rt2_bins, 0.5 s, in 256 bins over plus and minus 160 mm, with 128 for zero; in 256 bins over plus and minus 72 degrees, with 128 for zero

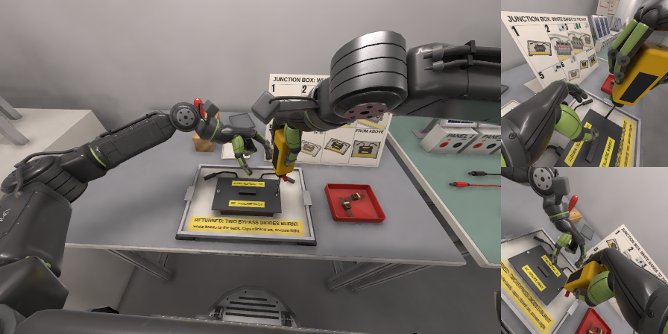R 390 -49 206, 0 1 -100, 94 35 0, 36, tips 16 21 124, 21 71 126, 4 72 125, -12 67 121, -28 67 109. L 441 4 115, -46 -53 -71, -75 66 -1, 66, tips 15 -6 125, 24 -87 126, 7 -87 125, -10 -40 66, -21 -39 60. Base. Head 4 48. Camera 101 5 479, 66 4 -75, 7 -100 0

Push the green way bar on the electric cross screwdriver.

0 128 128 121 128 128 125 199 128 128 128 128 128 128 128 128 128 128 128 128 128 128 128 128 128 128 128 128 128 79 128 128 128 128 128 128 128 128 128 128 128 128 128 128 128 128 128 128 128 128
